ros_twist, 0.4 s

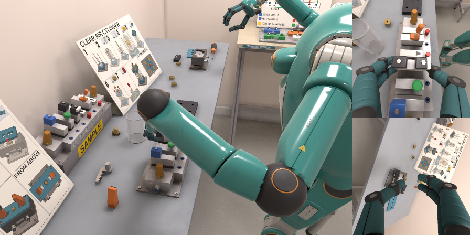R 455 -355 1074, 59 48 -65, 41 51 75, 26, tips 0 -22 145, 12 21 147, -12 21 147. L 395 341 932, 16 -60 -79, -97 -26 -1, 56, tips 0 36 145, 12 -37 146, -12 -37 146. Base. Camera 60 968 1438, 38 -76 -53, -90 -45 0

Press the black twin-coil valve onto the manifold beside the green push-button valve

right_twist: {linear: {x: 0.000, y: 0.000, z: 0.000}, angular: {x: 0.00, y: 0.00, z: 0.00}}
right_gripper: {position: 0.026}
right_thumb: {thumb_x: 0.000, thumb_y: 0.000, thumb_z: 0.000}
right_index: {index_x: 0.000, index_y: 0.000, index_z: 0.000}
right_middle: {middle_x: 0.000, middle_y: 0.000, middle_z: 0.000}
left_twist: {linear: {x: 0.000, y: 0.002, z: -0.028}, angular: {x: 0.01, y: -0.05, z: -0.02}}
left_gripper: {position: 0.041}
left_thumb: {thumb_x: 0.000, thumb_y: 0.000, thumb_z: 0.000}
left_index: {index_x: 0.000, index_y: 0.000, index_z: 0.000}
left_middle: {middle_x: 0.000, middle_y: 0.000, middle_z: 0.000}
cmd_vel: {linear: {x: 0.000, y: 0.000}, angular: {z: 0.000}}
